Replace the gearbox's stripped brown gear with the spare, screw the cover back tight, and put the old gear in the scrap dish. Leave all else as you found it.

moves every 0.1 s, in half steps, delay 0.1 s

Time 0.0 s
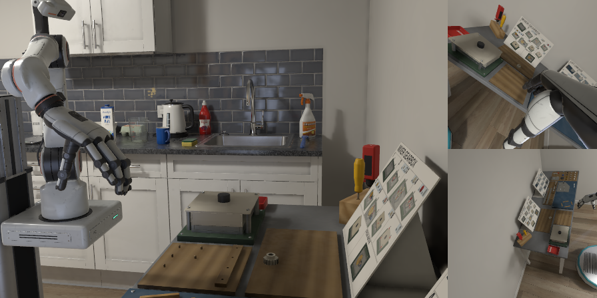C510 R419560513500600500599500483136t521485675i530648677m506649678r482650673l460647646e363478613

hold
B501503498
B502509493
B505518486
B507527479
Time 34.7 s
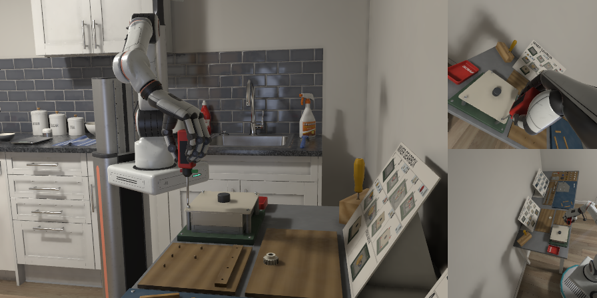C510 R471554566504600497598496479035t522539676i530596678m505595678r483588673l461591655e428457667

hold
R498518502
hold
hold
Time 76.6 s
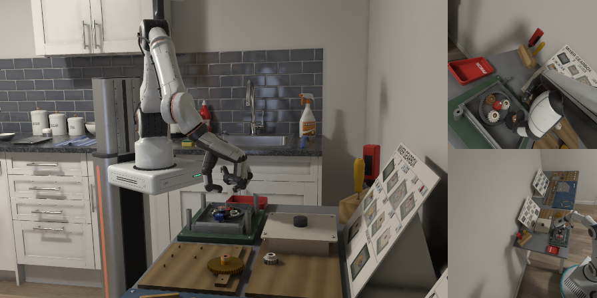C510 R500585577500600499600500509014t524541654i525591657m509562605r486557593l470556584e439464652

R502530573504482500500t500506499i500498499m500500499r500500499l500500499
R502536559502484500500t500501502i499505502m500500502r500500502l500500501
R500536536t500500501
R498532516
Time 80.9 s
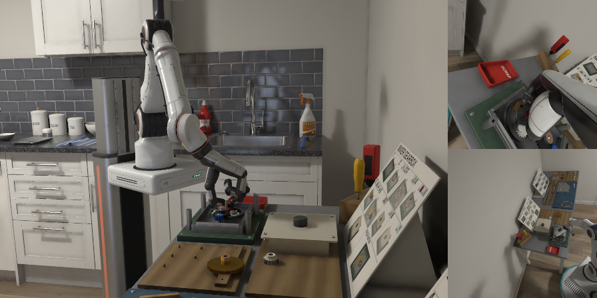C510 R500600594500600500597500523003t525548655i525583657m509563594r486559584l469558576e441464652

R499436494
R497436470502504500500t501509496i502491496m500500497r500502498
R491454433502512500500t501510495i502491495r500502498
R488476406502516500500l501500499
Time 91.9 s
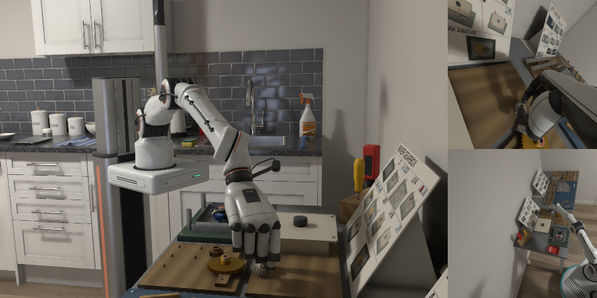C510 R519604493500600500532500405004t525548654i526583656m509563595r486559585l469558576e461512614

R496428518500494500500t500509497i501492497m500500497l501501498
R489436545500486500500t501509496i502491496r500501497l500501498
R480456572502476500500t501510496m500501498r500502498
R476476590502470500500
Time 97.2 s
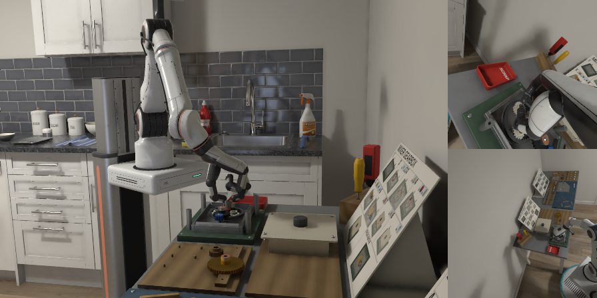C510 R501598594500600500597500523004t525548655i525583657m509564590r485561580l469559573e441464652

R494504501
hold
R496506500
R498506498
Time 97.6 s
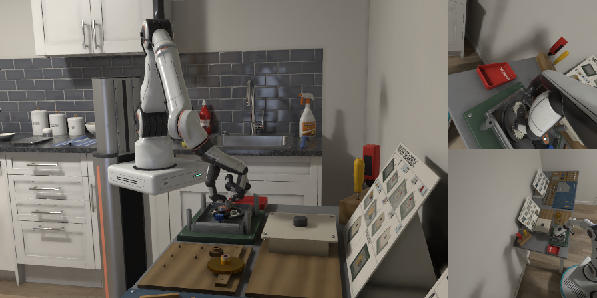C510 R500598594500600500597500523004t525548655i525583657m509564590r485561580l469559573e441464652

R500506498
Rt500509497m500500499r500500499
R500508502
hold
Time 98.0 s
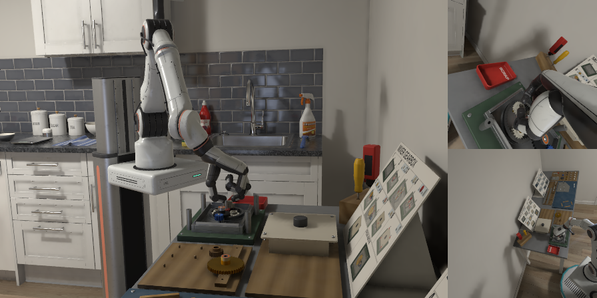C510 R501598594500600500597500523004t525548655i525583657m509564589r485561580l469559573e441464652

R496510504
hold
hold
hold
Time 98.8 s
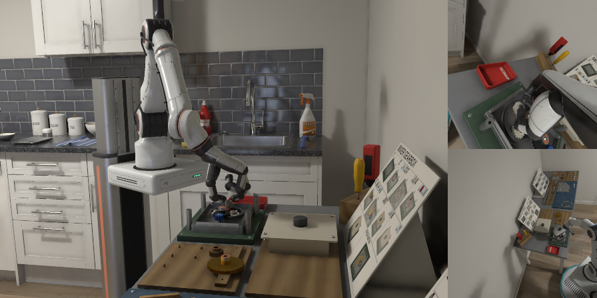C510 R501598594500600500597500523004t524548655i525582657m510564589r485561580l469559572e441464652

R502502502
R499502506
R495502506
R494504503
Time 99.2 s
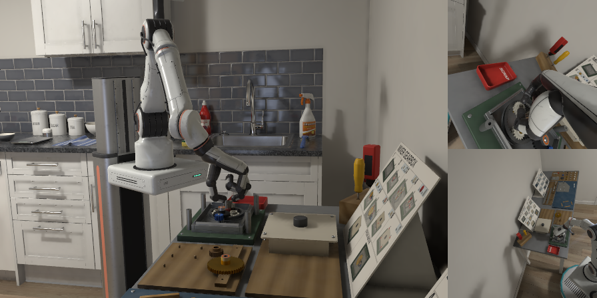C510 R501598594500600500597500523004t524548655i525583657m510564589r485561580l469559572e441464652

R492502501
R494502499
R496502496
R498502496
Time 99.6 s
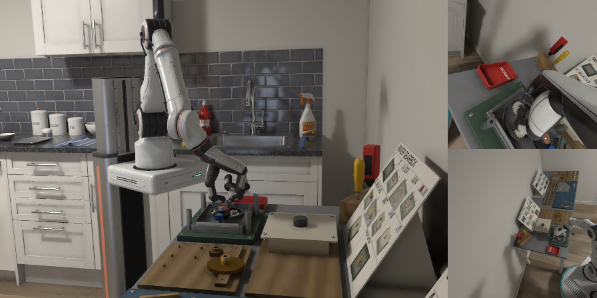C510 R500598594500600500597500523004t524548656i526582656m510564589r485561580l469559572e441464652

R502502498
R504502500
R504502502t501510495
R504498504t501508496i501494497
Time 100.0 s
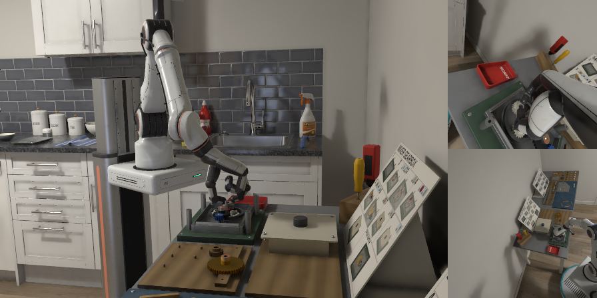C510 R501599593500600500597500524004t524548656i526582656m510564589r485561580l469559572e442464651

R501498506t501505497i501497498
R499498508m500500501
R497498506t501506497i501496498
R494500503t500505498
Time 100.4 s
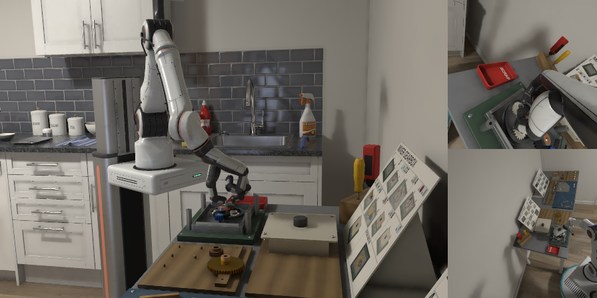C510 R501599594500600500597500524004t524548655i526582657m510564589r485561580l469559572e442464652

R496502500
R498502496r500500501
Rt501505498
hold
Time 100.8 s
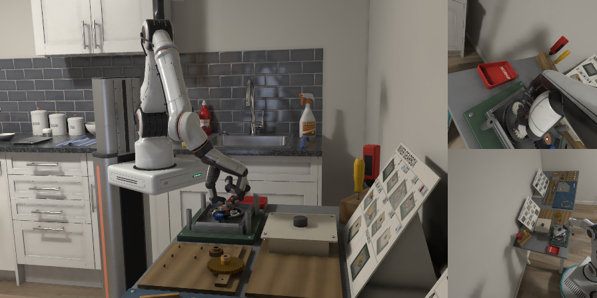C510 R500599594500600500597500523004t524548655i526582657m509564590r486561580l469559573e442464651

hold
R500504502
R500510502
R500510500
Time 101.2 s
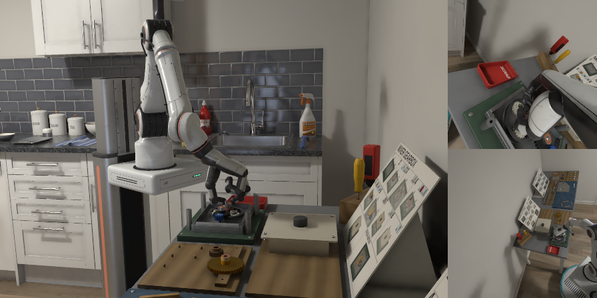C510 R500600594500600500597500524004t525548655i526582657m509564590r486561580l469559573e442464651

R500504500
R500502502
R498502504
R496504504t501506498
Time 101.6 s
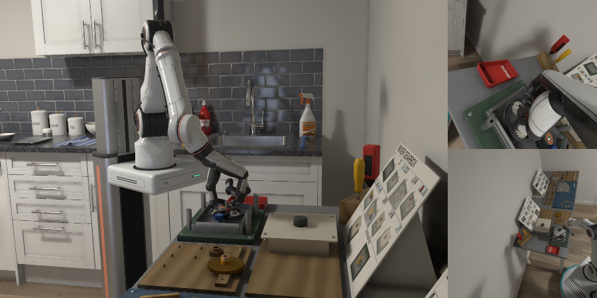C510 R501601594500600500597500524004t525548655i526582657m509564590r486561580l469559573e442465650

R496504502i501494497r500500499
R498506500t501507497i501493497
Rt501508497i501492496
R500508500t501509497i501491496
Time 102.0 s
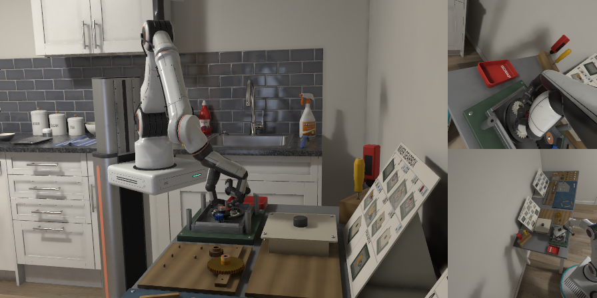C510 R500601594500600500597500523003t525549654i526583657m509564590r486561580l469559572e442465650

R500508502m500500499
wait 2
Rt501507498i501493497
R498506502t500502499i500498499
Rt500499500i500501500
R498502502t500498500
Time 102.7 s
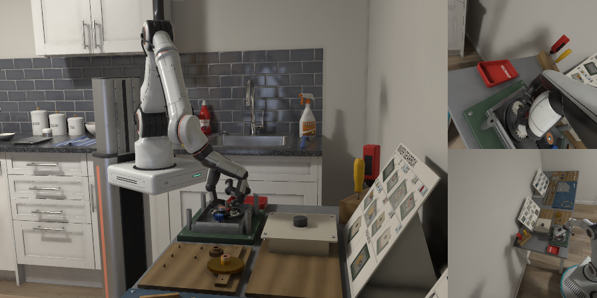C510 R500601594500600500597500524003t525548654i525583657m510564589r486561580l469559572e442465650

R498484502t500497500i500502500
R500464502t500497500i499503500
R500442502t500494500i499508500m500499506r500498503l500499502
R500432502t500496500m500499508r500499505l501497507
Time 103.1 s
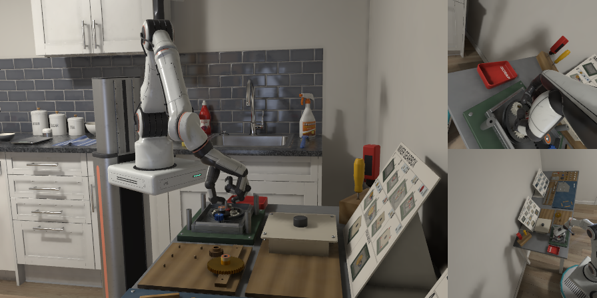C510 R500598594500600500597500523007t524546654i525585656m510564589r486561580l469559572e441464652

R498436500m499499508r500496507l500499506
R498450500m499500509r500498508l500499503
R500470500m500499508r500499507l500500502
Rm500498505l501500503
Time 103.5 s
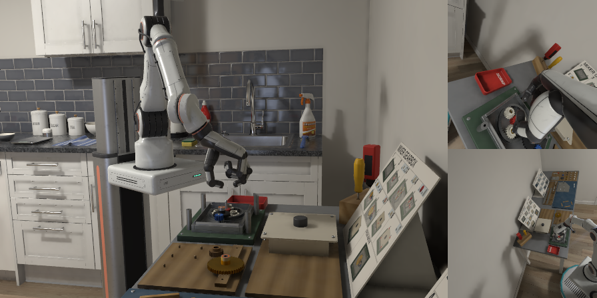C510 R500585594500600499597500523014t524542654i524592656m509562599r486557588l469557579e438460660

Rm500500503r500500503l501500502
Rr500500502l501500502
Rl500500502
Rm500500501r500500501l500500502
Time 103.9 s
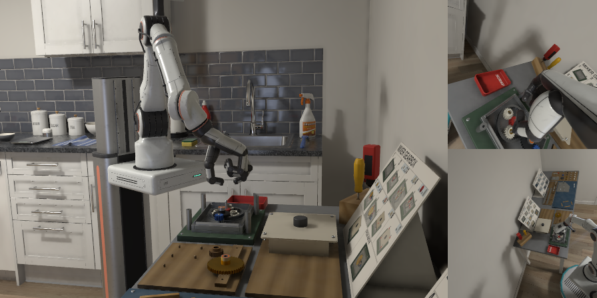C510 R501584594500600500597500523014t524542654i525592657m509562605r486557593l469557582e438460660

Rl500499502
hold
Rl501499501
hold
Rl501500501
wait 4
R498516502t500501500i500499499
R496534504t501504499i501496498m500500498r500500498l500500498
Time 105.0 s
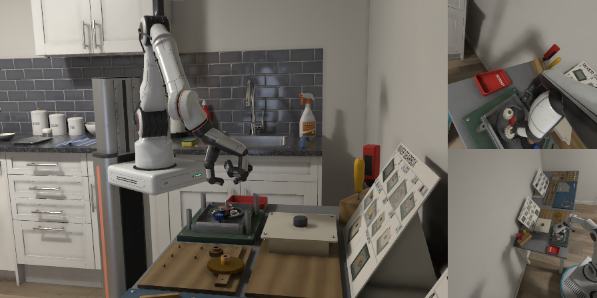C510 R501584594500600500597500523014t524542654i525592657m509562605r486557594l470556585e438460660

R496544504t500501500i500498500m500501500r500500499l500500499
R496542502t500504499i500496499m500500497r500500497l500500498
R496542504t501507498i501493498m500500495r500500496l501500496
R496542504t500499501i500501501m500500502r500500501l500500501
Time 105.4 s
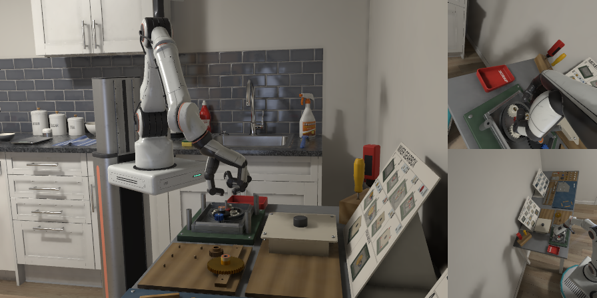C510 R500594594500600500597500524009t525545653i525589655m509562603r486557592l470556583e440462655

R498538502m500500503
R498530502
R498516502m500500501
hold
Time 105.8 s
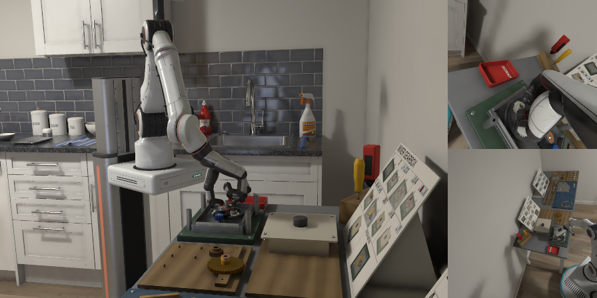C510 R499602594500600501597500524011t524543655i525590657m509562605r486557593l469556584e442465650

hold
hold
Rt500504500i500497500
Rt500506500i500495500
Ri501495500
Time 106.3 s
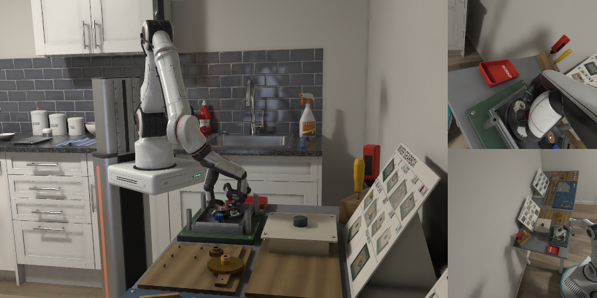C510 R499602594500600500597500524009t525545655i525589657m509561605r486557593l469556584e442465650

Rt500503500i501495500
Rt500502500i500499500
Rt500502500
Rt500503500
Rt500499500i500499500
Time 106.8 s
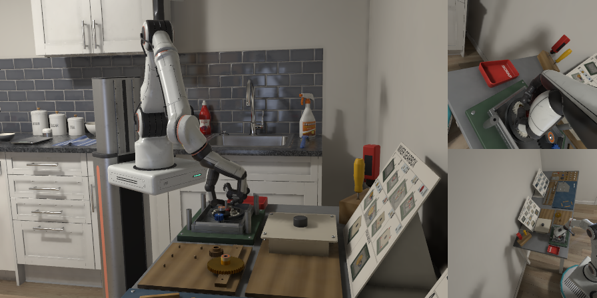C510 R499602594500600500597500524002t525550655i525585657m509561605r486557593l469556584e442465650

Rt500501499i500496499m500500499r500500499l501500499
Rt500501500i500497500m500500501r500500501l501500501
Rt500501499i500499499m500500501
Rt500503499i500497499m500501499r500500499l500500499
Rt500499500i500499500m500501500r499500500l500499500
Rt500501499i500497499m500500499r500500499l500500499
Rt501503499i501496498m500500496r500500496l500501497
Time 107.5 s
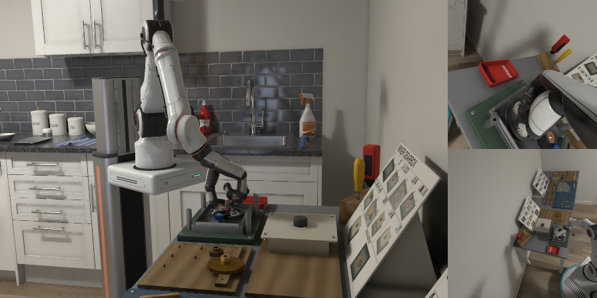C510 R499602594500600500597500524000t525552654i526582656m509562604r486557593l470555584e442465650

Rt500500501i500499500m499500501r500500501l500500501
Rt500501500i500499500m499500501r500501500l501500500
Rt499499501i499501501m500500503r500500503l501499502
Rr500500501
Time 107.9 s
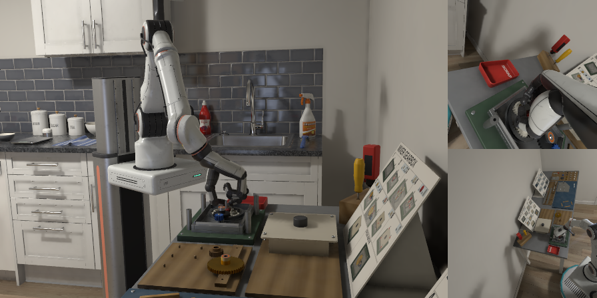C510 R499602594500600500597500524000t524553654i526580656m509561604r486557594l470555584e442465650

Rl500500501
hold
Rt500497500i499503500
Rt500491500i499509500
R500496500t500489500i499511500
hold
R500494502
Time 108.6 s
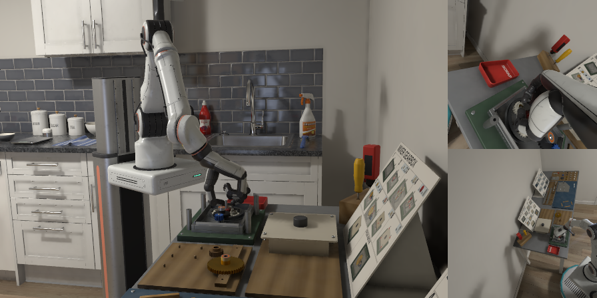C510 R500601594500600500597500524008t524545654i525588656m509562605r486557594l470555585e442465650

R498480502
R498462502
R500446502
R500440502
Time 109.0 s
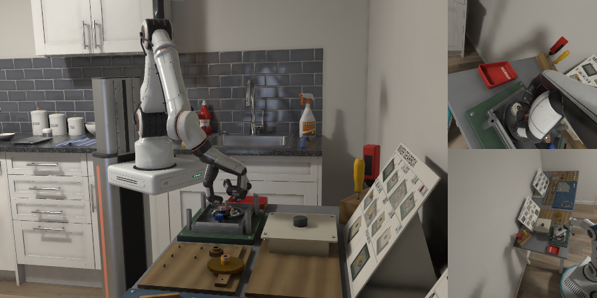C510 R500597594500600500597500523014t524541654i525592656m509562605r486557594l470555585e441463653

R500440500
R498450500
R498472500
hold
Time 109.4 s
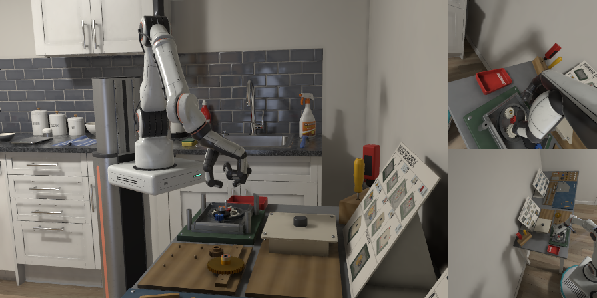C510 R500585594500600499597500523014t524541654i525592656m509562605r486557594l470555585e438460660

hold
R500500502
hold
hold
hold
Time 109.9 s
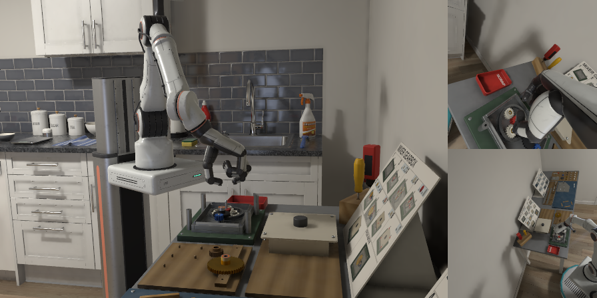C510 R500584594500600500597500523014t524541654i525592656m509562605r486557594l470555585e438460660

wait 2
Rt500499502i499502503m500500502
Rt501490512i499513514m499501517
Rt500471521i500532521m497515544
Rt499454519i505546516m497553565
Rt498458509i509539506m501580553
Rt498474500i508521499m503560525
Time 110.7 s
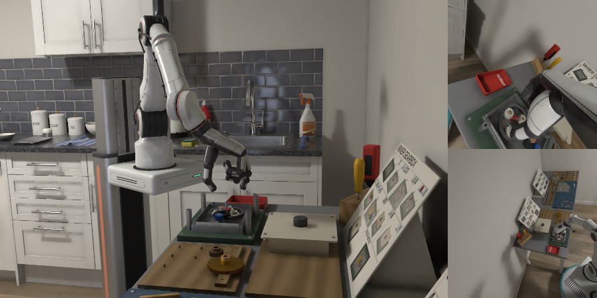C510 R500584594500600500597500523068t524512676i525626678m506578653r486557594l470555585e438460660

Rt498488497i505508498m503534502
Rm501515499
Ri501501500
Rt500499500
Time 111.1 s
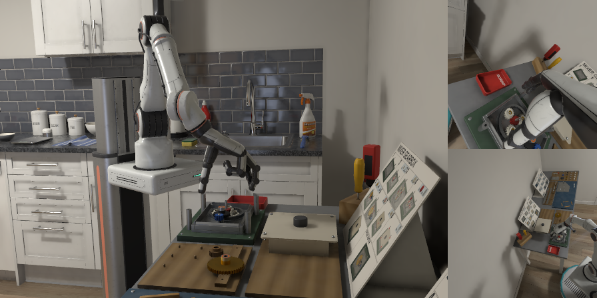C510 R500584594500600500597500523136t522485675i533648677m509644678r486557594l470555585e438460660

hold
hold
R499496474500506500500t500510502i500497501m500496500
R498494443500514500500t500512502i500491501m500491500
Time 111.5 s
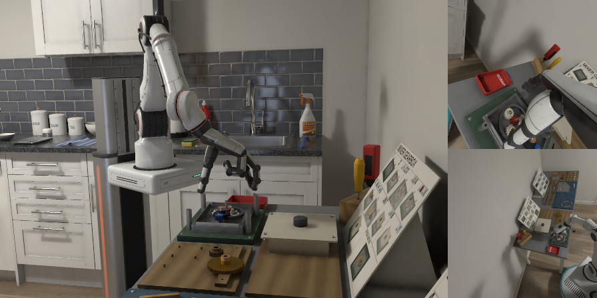C510 R500584594500600500597500523136t522484675i533648677m509649678r486557594l470555585e438460660

R495494417500520500500t500511501i500488501m500488500
R495494399500524500500t500511500i500489500m500488500
R496496391498526500500t499510500i500490500m500488500
R496498391498528500500t499510500i500490500m500488500
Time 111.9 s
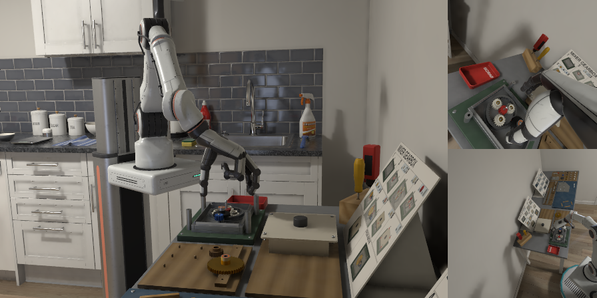C510 R499583578500600501599500510116t522498677i533636678m509637678r486557594l470555585e439464652

R496500393498528500500t500510500i500490500m500488500
R496502393496526500500t500503500i500492500m500495500
R496504391496526500500t500502500i500497500m500496500
R496506391496526498500t500498500i500502500m500499500
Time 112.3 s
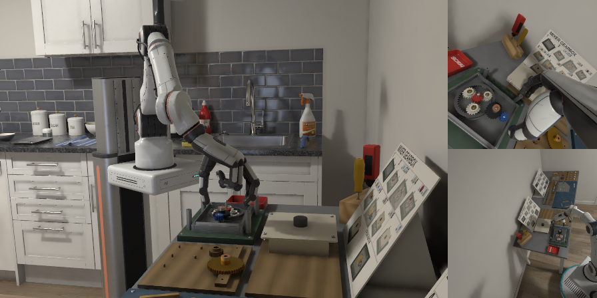C510 R499583554499600502599501490092t521510677i533623678m509623678r486557594l470555585e441471639

R496510395496526498500t500509500i500498500m500495500r500500498l500500498
R496512393496526500500t500500499i500499500m500499500r499500500l501500500
R498516393494526499500t500503500m500497500r499500500
R498518393494526499500t500498500i500499500m500502500r500500501l500500501
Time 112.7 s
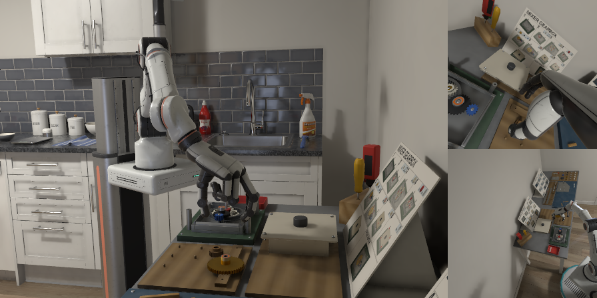C510 R498586530500600502596501471085t521514677i533622678m509620678r486557593l470555584e442482627

R497520399496526500500
R499520403496524500500
R499516421494520499500
R498512443494514499500
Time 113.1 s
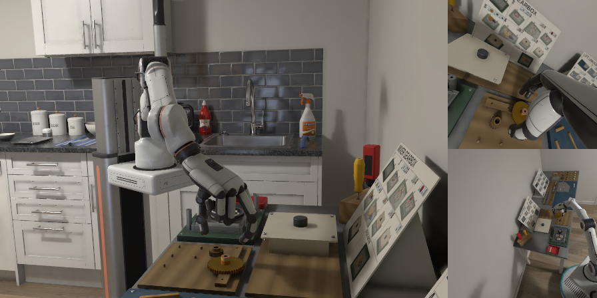C510 R498591508500600502589501454087t521512677i533621678m509621678r486557594l469555585e443498615

R499504472494508499500
hold
hold
hold
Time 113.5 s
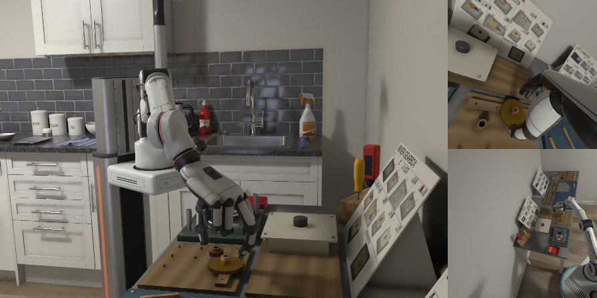C510 R498593500500600501585500448087t521512677i533621678m509621678r486557594l469555585e444505611

hold
R500498502500500500500
R500496502
hold
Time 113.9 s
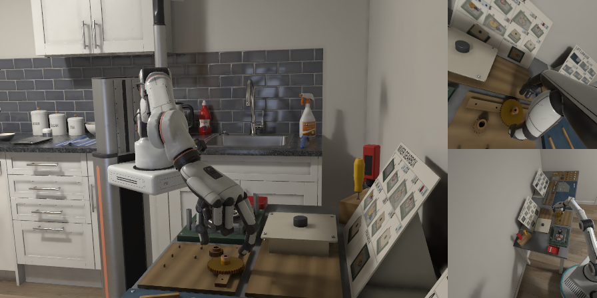C510 R498592500500600500585500448087t521512677i533621678m509621678r486557594l469555585e444504611

hold
hold
hold
hold
R500496504
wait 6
R502514502
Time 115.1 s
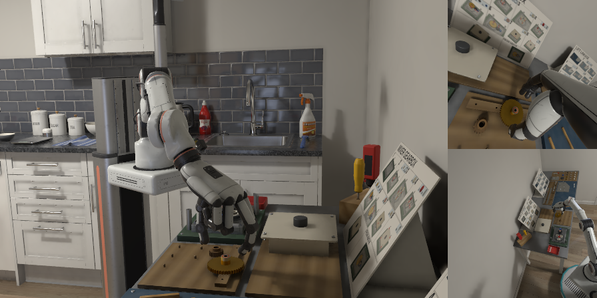C510 R498592500500600500585500448087t521512677i533621678m509621678r486557594l469555585e444504611

R502530502
R502542502
R502540502
R500534502
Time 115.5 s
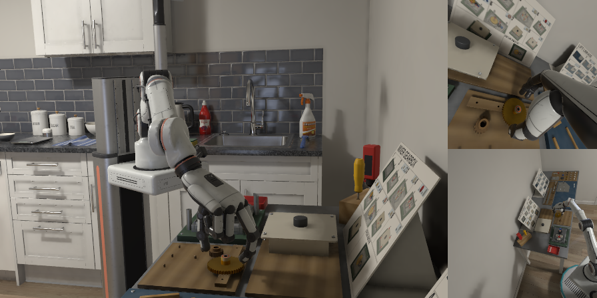C510 R498598500500600500585500448087t521512677i533621678m509621678r486557594l469555585e444507610

R500528504
R500516502
hold
R500496502
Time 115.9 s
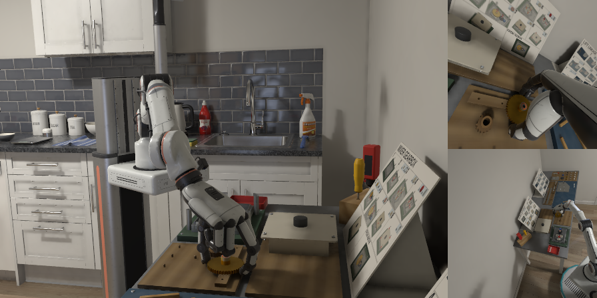C510 R498605500500600500585500448087t521512677i533621678m509621678r486557594l469555585e445510609

hold
Rt500502500i500499500m500497500
Rt500507500i500493500m500492500
Rt500511500i500490500m500488500
Rt500511500i500489500m500489500
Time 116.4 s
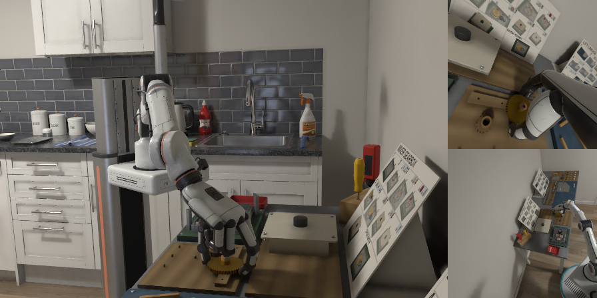C510 R498605500500600500585500448083t521514677i533619678m509618678r486557594l469555585e445509609

Rt500499500i500500499m500499500
Rt501512499i500495499m500494498r500500498l501500498
Rt502526496i499489498m500488496r500500496l501501496
Rt502537493i499484498m499483495r500500496
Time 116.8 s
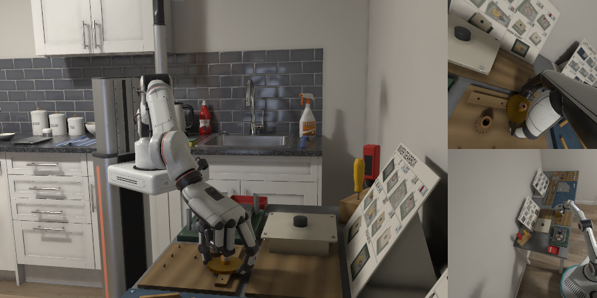C510 R498605500500600500585500448075t521517677i534613678m509613678r486557593l470555584e445509609

Rr500500496l501501496
Rt502537493i498481498m500480496r500500496l501501497
Rr500500496l501501497
Rr500501496l500501497
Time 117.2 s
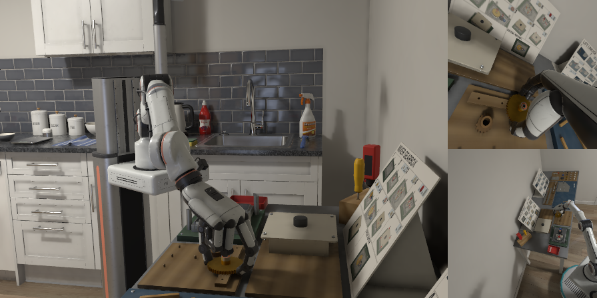C510 R498605500500600500585500448073t522518677i534613678m509613678r486557587l470557579e445509609

hold
R500494504r500501496l500501497
R500476504
R500452504r499501497l500501497
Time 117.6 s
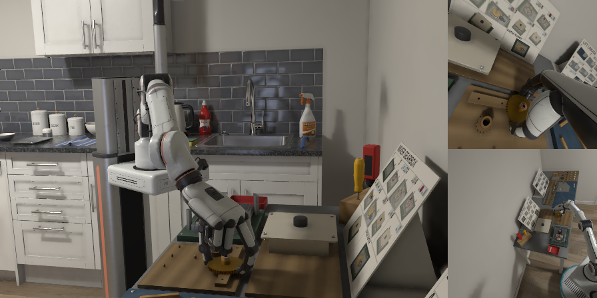C510 R498605500500600500585500448073t522518677i534612678m509613678r486558583l470558575e445509609

R499422506
R498408516r499502498l500501498
R495420548500494500500
R491446582500488500500
